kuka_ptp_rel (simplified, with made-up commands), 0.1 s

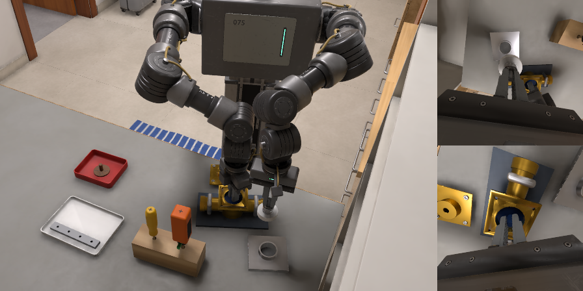R joints 94 3 -113 92 -67 4 -124, 496 -36 78, 0 0 -100, 84 54 0, 10. L joints 109 -5 -122 58 -71 34 -39, 627 56 223, 0 0 -100, -21 -98 0, 8. Torso joints 749. Base. Camera 1359 -41 1094, -73 -4 -69, -9 100 3

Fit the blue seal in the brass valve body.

R: PTP_REL {A1 -0.29, A2 -0.06, A3 -0.16, A4 -0.22, A5 0.16, A6 -0.20, A7 -0.14}
R: GRIP(0.3)
L: GRIP(0.4)
